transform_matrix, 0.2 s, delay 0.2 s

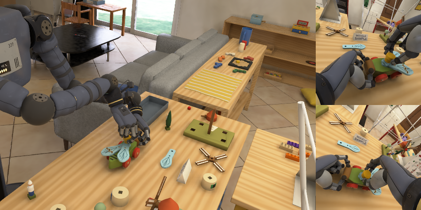R 557 103 95, -1 0 -100, 93 -37 -1, 24, tips 15 27 124, 24 66 126, 6 66 125, -10 40 64, -21 39 58. L 563 159 28, -10 -80 -60, -99 12 0, 26, tips 17 -21 107, 17 -78 109, 6 -45 62, -10 -43 56, -22 -42 51. Camera 912 -781 781, -24 84 -49, 94 33 11
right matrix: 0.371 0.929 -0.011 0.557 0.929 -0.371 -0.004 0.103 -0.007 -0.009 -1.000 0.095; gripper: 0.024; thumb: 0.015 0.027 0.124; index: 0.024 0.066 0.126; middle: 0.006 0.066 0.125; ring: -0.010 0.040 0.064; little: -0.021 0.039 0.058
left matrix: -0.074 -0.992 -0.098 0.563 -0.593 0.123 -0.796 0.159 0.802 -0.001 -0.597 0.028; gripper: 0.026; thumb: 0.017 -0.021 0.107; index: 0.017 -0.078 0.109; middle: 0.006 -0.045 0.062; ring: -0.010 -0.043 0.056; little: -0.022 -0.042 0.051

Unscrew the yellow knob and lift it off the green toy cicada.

right matrix: -0.483 0.876 -0.009 0.557 0.876 0.483 -0.001 0.102 0.004 -0.008 -1.000 0.096; gripper: 0.009; thumb: 0.017 0.045 0.119; index: 0.022 0.056 0.123; middle: 0.006 0.057 0.122; ring: -0.010 0.040 0.059; little: -0.020 0.040 0.055
left matrix: -0.073 -0.992 -0.098 0.563 -0.594 0.122 -0.795 0.158 0.801 0.000 -0.599 0.028; gripper: 0.011; thumb: 0.018 -0.037 0.100; index: 0.019 -0.058 0.102; ring: -0.011 -0.042 0.056
